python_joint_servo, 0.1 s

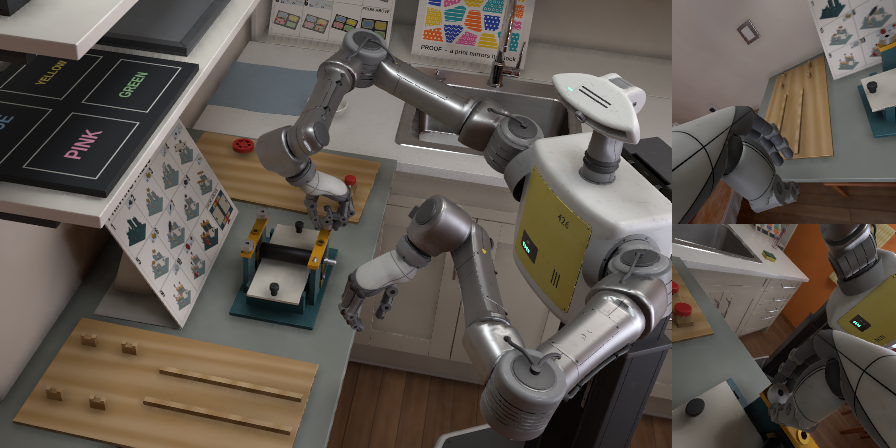R joints 93 69 -83 108 138 -101 -115, 494 -274 143, -1 1 -100, -99 11 1, 23, tips 15 31 134, 25 71 136, 7 69 135, -11 44 71. L joints 83 50 -63 140 62 -101 101, 526 59 183, 0 -1 -100, -100 2 0, 30, tips 15 -28 134, 25 -74 135, 7 -73 135, -11 -74 131. Torso joints 727. Base. Camera 1001 1096 1235, -29 -75 -60, -95 32 6
right.servo_j([1.631, 1.211, -1.447, 1.893, 2.409, -1.759, -2.013])
right.gripper.move(0.023)
right.move_thumb(0.015, 0.031, 0.134)
right.move_index(0.025, 0.071, 0.136)
right.move_middle(0.007, 0.069, 0.135)
right.move_ring(-0.011, 0.044, 0.071)
left.servo_j([1.440, 0.868, -1.106, 2.439, 1.076, -1.769, 1.763])
left.gripper.move(0.030)
left.move_thumb(0.015, -0.028, 0.134)
left.move_index(0.025, -0.074, 0.135)
left.move_middle(0.007, -0.073, 0.135)
left.move_ring(-0.011, -0.074, 0.131)
torso.move(0.727)
base.move(0.000, 0.000, 0.000)

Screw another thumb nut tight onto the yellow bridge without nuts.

right.servo_j([1.623, 1.251, -1.449, 1.890, 2.440, -1.677, -1.878])
right.gripper.move(0.003)
right.move_thumb(0.017, 0.050, 0.128)
right.move_index(0.024, 0.063, 0.133)
right.move_middle(0.006, 0.061, 0.132)
right.move_ring(-0.011, 0.044, 0.069)
left.servo_j([1.441, 0.868, -1.106, 2.440, 1.076, -1.770, 1.764])
left.gripper.move(0.029)
base.move(0.000, 0.000, 0.001)
